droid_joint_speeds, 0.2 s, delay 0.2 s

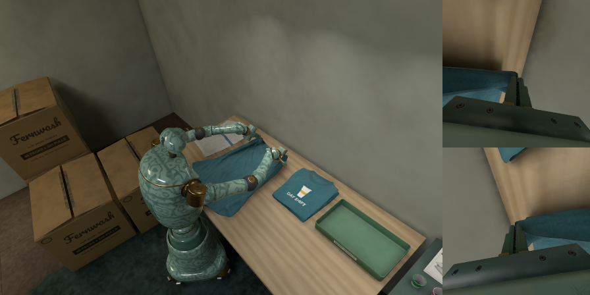R joints 81 14 -70 46 61 -51 -42, 794 -149 81, 71 13 -69, -70 1 -72, 2. L joints 84 13 -77 43 65 -48 -44, 797 143 79, 71 -15 -69, 70 -2 72, 3. Torso joints 265. Base. Camera -147 -1110 1428, 33 67 -67, 82 -55 -14

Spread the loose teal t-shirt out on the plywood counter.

[-0.06, -0.28, -0.02, -0.32, -0.11, 0.22, -0.05, 1.00, -0.06, -0.31, -0.02, -0.36, -0.12, 0.19, -0.02, 1.00, 0.001, 0.000, 0.000, 0.00]
